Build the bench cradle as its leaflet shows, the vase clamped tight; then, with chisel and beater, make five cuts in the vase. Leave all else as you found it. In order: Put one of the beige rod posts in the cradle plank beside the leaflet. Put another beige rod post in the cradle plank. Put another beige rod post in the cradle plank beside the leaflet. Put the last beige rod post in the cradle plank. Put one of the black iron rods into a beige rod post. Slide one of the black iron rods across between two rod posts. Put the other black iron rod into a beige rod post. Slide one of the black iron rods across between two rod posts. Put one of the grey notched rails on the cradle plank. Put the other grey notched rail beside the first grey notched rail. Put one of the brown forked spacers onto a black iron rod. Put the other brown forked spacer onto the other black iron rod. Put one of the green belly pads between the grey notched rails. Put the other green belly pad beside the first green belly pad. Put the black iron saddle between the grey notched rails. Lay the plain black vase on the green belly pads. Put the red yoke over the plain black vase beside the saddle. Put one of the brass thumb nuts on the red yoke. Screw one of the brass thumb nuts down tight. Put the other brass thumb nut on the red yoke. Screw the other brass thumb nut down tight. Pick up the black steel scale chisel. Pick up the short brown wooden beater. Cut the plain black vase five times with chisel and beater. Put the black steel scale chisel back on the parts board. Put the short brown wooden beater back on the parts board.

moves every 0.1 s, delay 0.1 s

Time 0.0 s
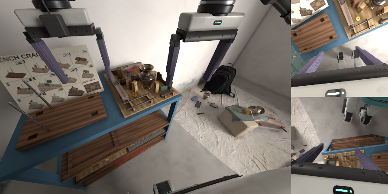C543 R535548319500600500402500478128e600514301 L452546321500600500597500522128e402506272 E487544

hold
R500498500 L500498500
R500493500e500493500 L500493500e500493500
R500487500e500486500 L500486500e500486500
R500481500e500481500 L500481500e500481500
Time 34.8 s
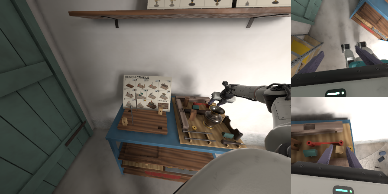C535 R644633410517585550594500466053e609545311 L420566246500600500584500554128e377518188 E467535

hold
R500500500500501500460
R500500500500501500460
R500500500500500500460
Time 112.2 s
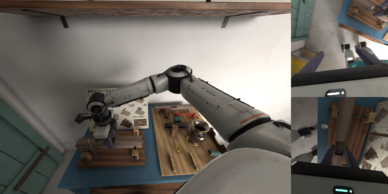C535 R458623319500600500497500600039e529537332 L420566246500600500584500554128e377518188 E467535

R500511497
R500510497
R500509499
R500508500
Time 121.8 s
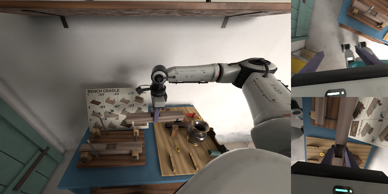C535 R511605346500600506494494600039e585530328 L420566246500600500584500554128e377518188 E467535

R453507476498500501500e455496512
R453507481498500501500
R451506486
R449507491499500501500
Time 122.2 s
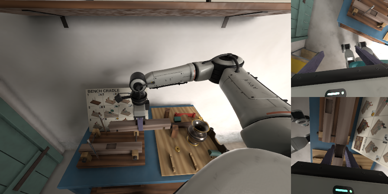C535 R493608337500600504495496600039e564529334 L420566246500600500584500554128e377518188 E467535

R448507498499501501500
R448507503499501501500
R451509506499500501500
R457512508499500501500
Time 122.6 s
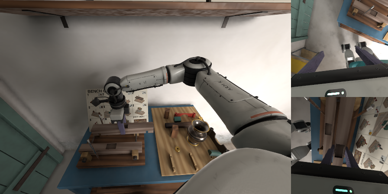C535 R468613334501600501496499600039e541532334 L420566246500600500584500554128e377518188 E467535

R472516506
R488518504
R497511503
hold
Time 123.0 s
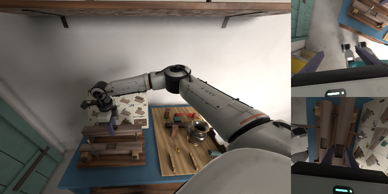C535 R455620336500600500496500600039e528537331 L420566246500600500584500554128e377518188 E467535

hold
hold
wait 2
R501498500
hold
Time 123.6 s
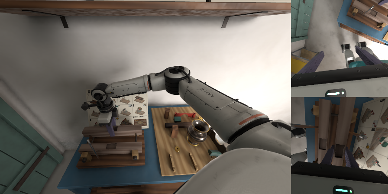C535 R455621337500600500496500600039e528538331 L420566246500600500584500554128e377518188 E467535

hold
hold
R499505500
R499512500
R500514501
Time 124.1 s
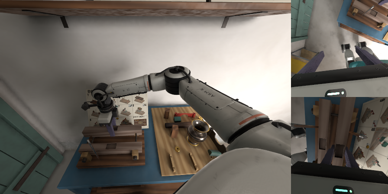C535 R455621337500600500496500600039e528538331 L420566246500600500584500554128e377518188 E467535

R500512503
R500510502
R500509500
R500509500
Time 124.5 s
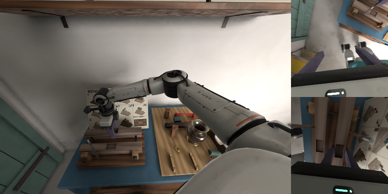C535 R454628337500600500496500600039e527541331 L420566246500600500584500554128e377518188 E467535

R500508500
R500508500
R500508500
R500505500
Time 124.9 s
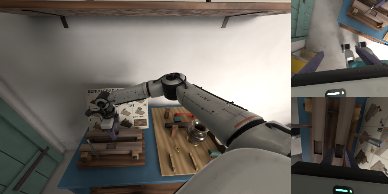C535 R454632337500600500496500600039e526544331 L420566246500600500584500554128e377518188 E467535

hold
hold
R500502500500500500514
R500501500500500500511
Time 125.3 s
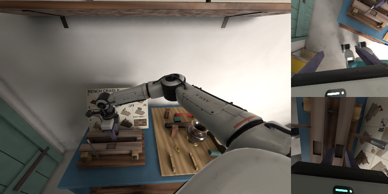C535 R454633338500600500496500600039e526544331 L420566246500600500584500554128e377518188 E467535

R500500500
hold
hold
hold
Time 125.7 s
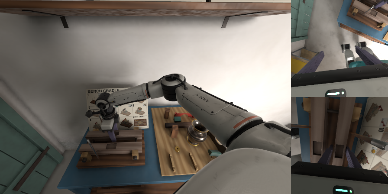C535 R454633337500600500496500600050e526544330 L420566246500600500584500554128e377518188 E467535

hold
hold
R500488500
R501476500500500500503
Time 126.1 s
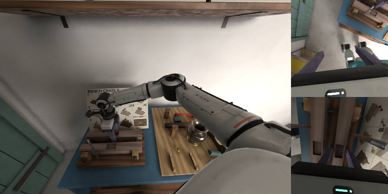C535 R454633337500600500496500600050e526544331 L420566246500600500584500554128e377518188 E467535

R502465500e506479502
R506460500500501500511e510476503
R523472503500502500500e523480506
R541489505499503499508e540490509
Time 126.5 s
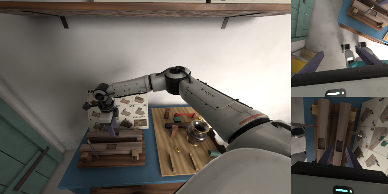C535 R456620338499600500497499600056e529537332 L420567246500600500584500554128e377519188 E467535

R549498506499504500500
R550500506500505500500
R550502506500504499500
R549502506499504499500
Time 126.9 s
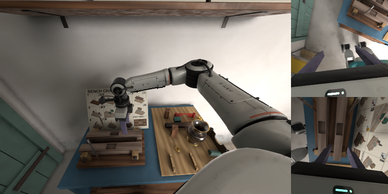C535 R475616340499600501503499600064e549533335 L420566246500600500584500554128e377519188 E467535

R550502506499504499500
R551502506500504499503
R550502506500504499500
R549501506499504499500e545501486
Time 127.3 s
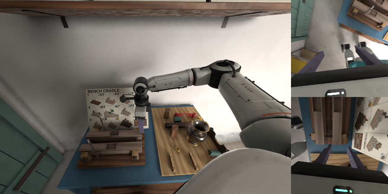C535 R495617342499600500508500600064e571534333 L420566246500600500584500554128e377519188 E467535

R549501506499504499500e543499483
R550502506500504499500
R550502506500504499500
R549501506500505500500
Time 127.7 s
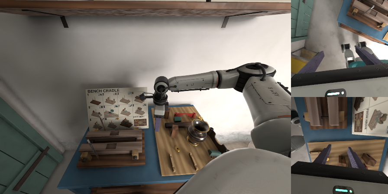C535 R520617345500600500515500599067e591534325 L420566246500600500584500554128e377518188 E467535

R547501506500504500500
R544501506500503499500
R535501505500503499500
R524501503500503499500
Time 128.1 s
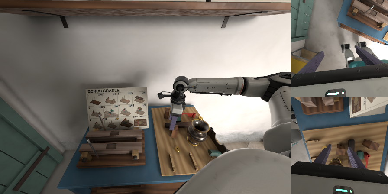C535 R541618348499600500521500598067e607538313 L420566246500600500584500554128e377518188 E467535

R512500501
R504500501
hold
hold
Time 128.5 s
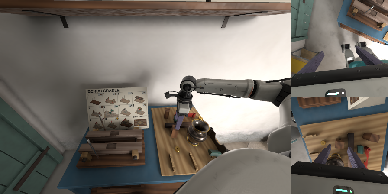C535 R548618348500600500523500597067e611539309 L420566246500600500584500554128e377518188 E467535

hold
hold
R499510499499499500500
R499520499499498500500
R500526500
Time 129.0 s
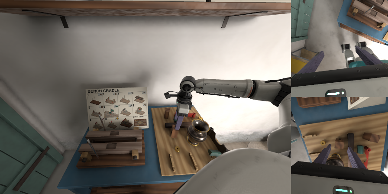C535 R547620348500600500523500597067e610539310 L420566246500600500584500554128e377518188 E467535

R500527500
R500524500
R500518500
R500510499
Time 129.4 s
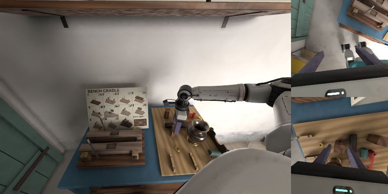C535 R547631348500600499522501598067e608541312 L420566246500600500584500554128e377518188 E467535

R500503500
hold
R500500500500499500460
R500500500500499500460
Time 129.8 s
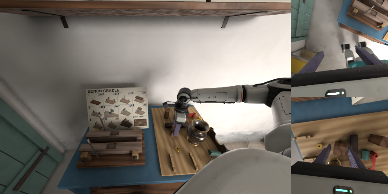C535 R547633348500600500522500598067e608541312 L420566246500600500584500554128e377518188 E467535

R500500500500500500460
hold
R500500500500500500460
R500500500500500500490
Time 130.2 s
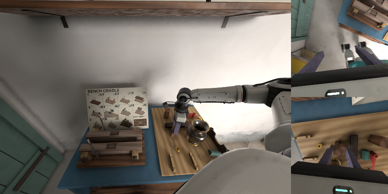C535 R547633348500600500521500598048e608541312 L420566246500600500584500554128e377518188 E467535

R500500500500500500490
R500500500500500500490
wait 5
R500488500
R498475499500501500500
R488467496500508500500
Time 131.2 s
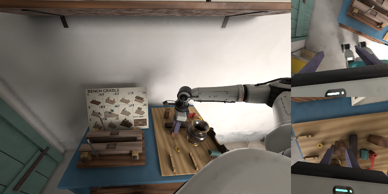C535 R547630348500600500521500598043e608541312 L420566246500600500584500554128e377518188 E467535

R476466492500515500500e491491508
R463472489500522500500e481488517
R455481486500528500500e472489524
R452485485500530500500e467489525
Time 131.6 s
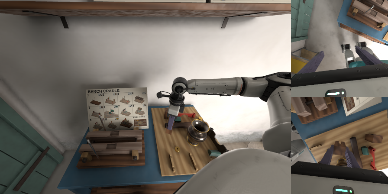C535 R535617344500600500547500588043e605538315 L420567246500600500584500554128e377518188 E467535

R451485485500530500500
R452484485500530501500
R452484485500530501500
R451485485500530501500
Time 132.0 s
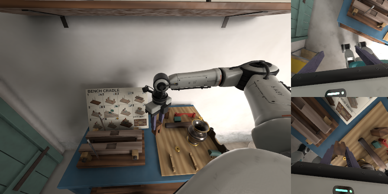C535 R516611338500600500578499563043e589532326 L420566246500600500584500554128e377518188 E467535

R452485485500530501500e453487514
R453487485500530500500e455485510
R457492486500527501500
R472504491500518501500
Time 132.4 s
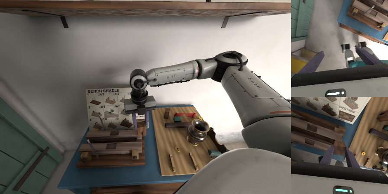C535 R492604331501600500599499517043e568526333 L420566246500600500584500554128e377518188 E467535

R487513496500509501500
R496512499
hold
R500500500500500500500
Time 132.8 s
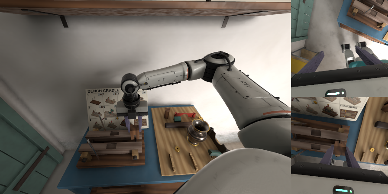C535 R486608329500600500600500504043e560527334 L420566246500600500584500554128e377518188 E467535

hold
R500500500
R500505499499500500500
R500510499
R500511500
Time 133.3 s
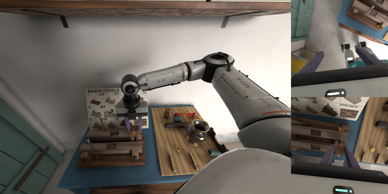C535 R486609329500600499600500504043e560528334 L420566246500600500584500554128e377518188 E467535

R500509500500500499500
R500508500
R500509500
R500510500
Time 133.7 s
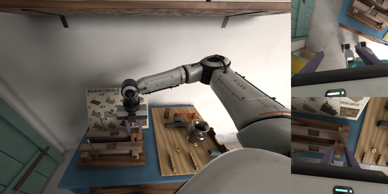C535 R486614329501600499600499504043e559530334 L420566246500600500584500554128e377518188 E467535

R500509500
R500508501
R500509500
R500510500
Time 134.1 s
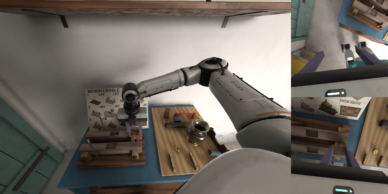C535 R486618329501600499600499504043e558532335 L420566246500600500584500554128e377518188 E467535

R500512500
R500515500
R500517500
R499515500
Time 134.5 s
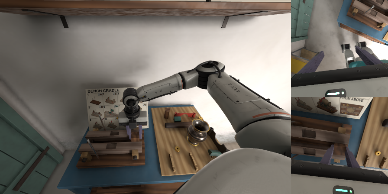C535 R486624329501600499600499504043e557534335 L420566246500600500584500554128e377518188 E467535

R500511500
R500506500
hold
hold
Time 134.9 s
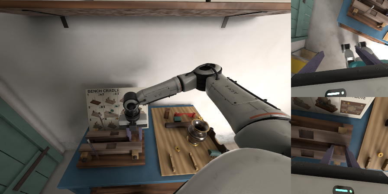C535 R486627329501600499600499504043e556537335 L420566246500600500584500554128e377518188 E467535

R500501500500500500514
R500500500500500500512
hold
hold
hold
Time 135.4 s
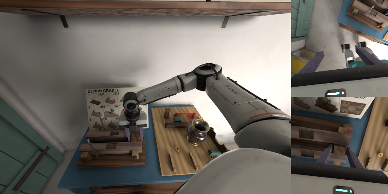C535 R486627329501600499600499504057e556537335 L420566246500600500584500554128e377518188 E467535

hold
hold
R500488500
R501476501500501500500e505486499
R503465503500503501503e510482498
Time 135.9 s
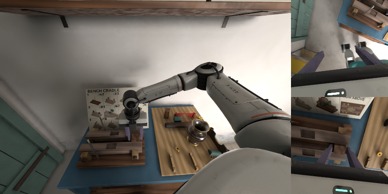C535 R486624329501600499600499504055e557536335 L420566246500600500584500554128e377518188 E467535

R506461506500506501508e514482497
R516474517500515501500e523489496
R526491527500524502509
R531500531499528503500
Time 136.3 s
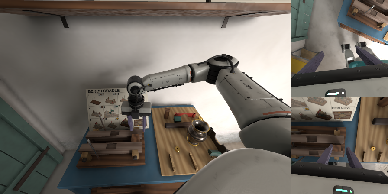C535 R491611335498600500599501486061e564529334 L420566246500600500584500554128e377518188 E467535

R531503532500529503500
R530505532500529503500
R530504532499529503500
R530504532499528503500
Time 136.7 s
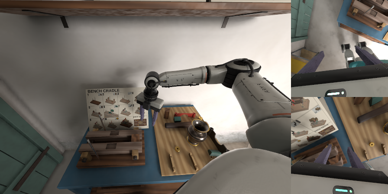C535 R505612349493600501583506445064e579532330 L420566246500600500584500554128e377518188 E467535

R530504532499528503500
R530504532499529503500e518501491
R530504532498529503500
R530503532498528504500
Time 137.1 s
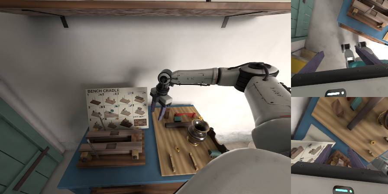C535 R518614363489599502550508414064e590534326 L420566246500600500584500554128e377518188 E467535

R530504531498528504500
R530504532498528504500
R530503532497528504500
R529504530497527504500
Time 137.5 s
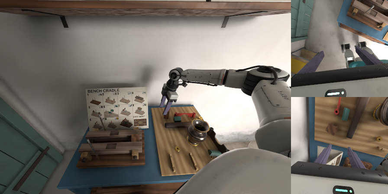C535 R532616377484599504509506401064e595536323 L420566246500600500584500554128e377518188 E467535

R526503528497525503500
R521502523498520503500
R514502516499513502500
R507501508499507501500
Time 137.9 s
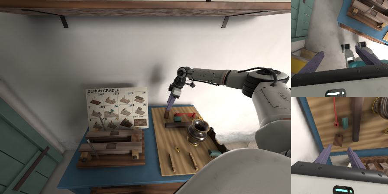C535 R542617387480598505476501403064e596537322 L420566246500600500584500554128e377518188 E467535

R502500502
hold
hold
hold
hold
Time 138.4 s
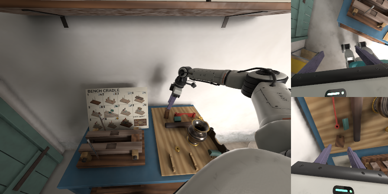C535 R544617389480598506470500404064e596538322 L420566246500600500584500554128e377518188 E467535

hold
R500501500
hold
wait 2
R498510500
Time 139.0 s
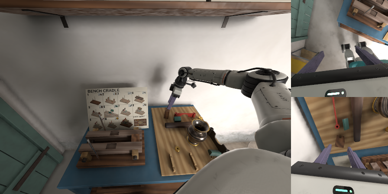C535 R544617389480598506471500404064e596538322 L420566246500600500584500554128e377518188 E467535

R497520500
R497526501
R497528501e493504505
R497525500
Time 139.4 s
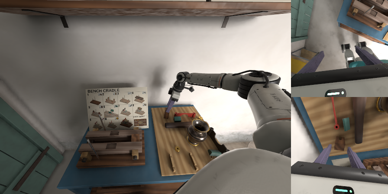C535 R543626389480598506471499404064e594540324 L420566246500600500584500554128e377518188 E467535

R498519501
R499511500
hold
hold
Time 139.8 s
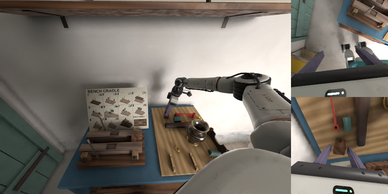C535 R542634390480598506471500404064e591542325 L420566246500600500584500554128e377519188 E467535

R500500500500500500460
R500500500500500500460
R500500500500500500460
hold
R500500500500500500460
R500500500500500499490
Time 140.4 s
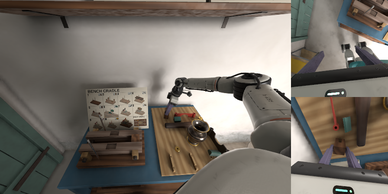C535 R542634390480598506471500404048e591542325 L420566246500600500584500554128e377519188 E467535

R500500500500500499490
R500500500500500500490
hold
hold
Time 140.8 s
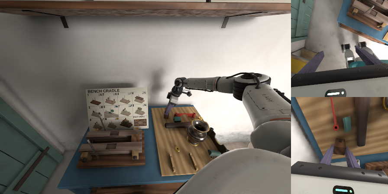C535 R542634390481598506471500404043e591542325 L420566246500600500584500554128e377519188 E467535

hold
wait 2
R500488500
R499475499500498500500
R492469492500490500500
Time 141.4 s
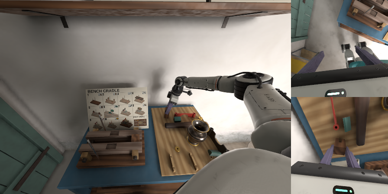C535 R542630390480598506471500404043e592541325 L420566246500600500584500554128e377519188 E467535

R485469485500482500500
R480478479500475500500
R476488475500471500500
R474493474500470500500
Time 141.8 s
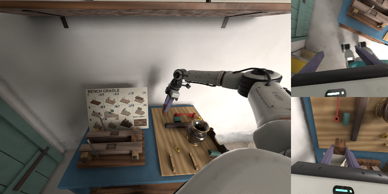C535 R535619382480598500501500400043e594538324 L420566246500600500584500554128e377519188 E467535

R475493474499469500500
R476493474499469500500
R476493474500470500500e488493506
R476493475500470500500e486495507
